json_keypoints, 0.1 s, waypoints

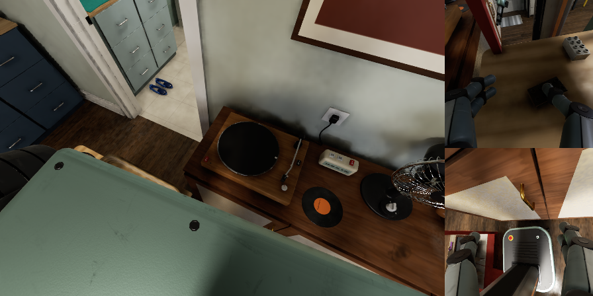R 169 -175 726, 48 34 -81, 0 -92 -39, 126, tips 0 -75 146, 12 74 147, -12 74 147. L 137 399 880, -12 -75 -65, -96 26 -13, 77, tips 0 48 145, 12 -46 147, -12 -46 147. Base. Camera 109 24 1631, 44 18 -88, 37 -93 0
{"right": {"points": [111.4, -215.6, 823.0, 169.4, -107.8, 754.2, 168.8, -242.5, 697.6], "thumb": [0.0, -74.9, 145.6], "index": [11.5, 73.7, 146.7], "middle": [-11.5, 73.7, 146.7]}, "left": {"points": [151.4, 488.7, 958.5, 91.0, 411.8, 873.8, 183.5, 386.2, 886.3], "thumb": [0.0, 48.0, 145.4], "index": [11.5, -45.9, 146.6], "middle": [-11.5, -45.9, 146.8]}, "base": [0.0, 0.0, 0.000]}

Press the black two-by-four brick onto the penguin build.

{"right": {"points": [112.2, -215.5, 823.4, 170.1, -107.7, 754.4, 169.4, -242.4, 697.9], "index": [11.5, 73.6, 146.8], "middle": [-11.5, 73.6, 146.8]}, "left": {"points": [203.7, 512.6, 970.1, 150.8, 444.2, 874.2, 243.1, 422.6, 886.2], "thumb": [0.0, 46.8, 145.3], "index": [11.5, -45.8, 146.7], "middle": [-11.5, -45.3, 146.5]}, "base": [-0.4, -0.1, 0.000]}
